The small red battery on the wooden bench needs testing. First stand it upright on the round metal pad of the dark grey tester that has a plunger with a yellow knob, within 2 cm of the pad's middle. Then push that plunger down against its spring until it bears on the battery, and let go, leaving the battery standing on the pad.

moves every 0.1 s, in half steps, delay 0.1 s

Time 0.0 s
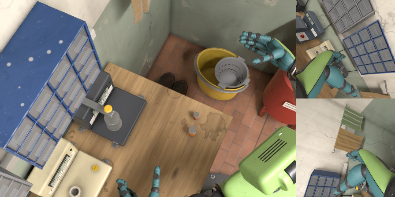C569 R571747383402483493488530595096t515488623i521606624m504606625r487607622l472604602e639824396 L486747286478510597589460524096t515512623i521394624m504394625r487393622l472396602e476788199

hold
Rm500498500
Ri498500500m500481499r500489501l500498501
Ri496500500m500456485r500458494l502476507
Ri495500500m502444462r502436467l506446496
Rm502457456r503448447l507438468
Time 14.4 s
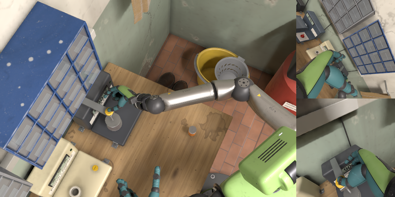C569 R449842374422557473468501595030t517516624i515578625m506544574r490540566l479539560e578815378 L486747286478510597589460524096t515512623i521394624m504394625r487393622l472396602e476788199

R499460502
R500448500t494498500i500501500e500464504
R508444502
R518450505t497497499i500502500
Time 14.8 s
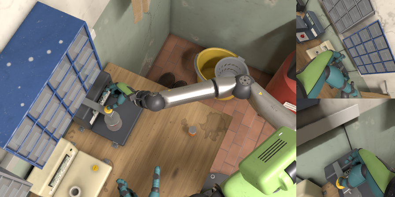C569 R449832374422557474468501595032t512514625i515579625m506544574r490540566l479539560e578809379 L486747286478510597589460524096t515512623i521394624m504394625r487393622l472396602e476788199

R538462514t501498500i500502500
R561476522t504498500i500503500
R581482530t504498500i500503500e575490550
R592486531i500503500e586488551
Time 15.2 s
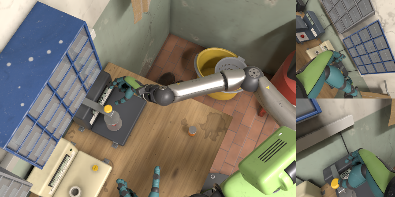C569 R461826379422557474468500595036t514512624i515581625m506544574r490540566l479539560e590807387 L486747286478510597589460524096t515512623i521394624m504394625r487393622l472396602e476788199

R587486529t501497500i500503500e584492543
R575490525e572496532
R551494519t501497500i500503500
R533496511
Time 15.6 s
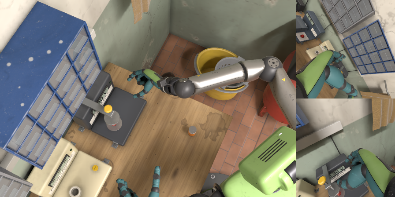C569 R477824383422557474468500595040t515509624i515584625m506544574r490540566l479539560e602806393 L486747286478510597589460524096t515512623i521394624m504394625r487393622l472396602e476788199

R514498503t500498500
Rt500499500
hold
hold
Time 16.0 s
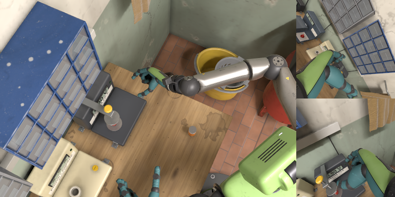C569 R479823384422557474468500595043t515507624i515586625m506544574r490540566l479539560e607806395 L486747286478510597589460524096t515512623i521394624m504394625r487393622l472396602e476788199

hold
hold
hold
hold
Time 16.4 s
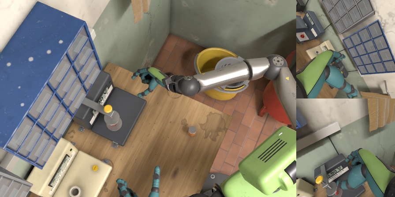C569 R479823384422557474468500595043t515507624i515586625m506544574r490540566l479539560e607806395 L486747286478510597589460524096t515512623i521394624m504394625r487393622l472396602e476788199

hold
hold
hold
hold
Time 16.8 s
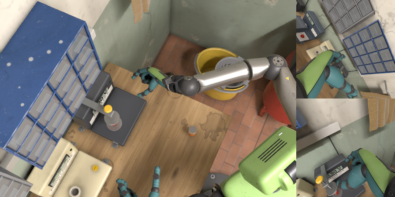C569 R479823384422557474468500595043t515507624i515586625m506544574r490540566l479539560e607806395 L486747286478510597589460524096t515512623i521394624m504394625r487393622l472396602e476788199

done
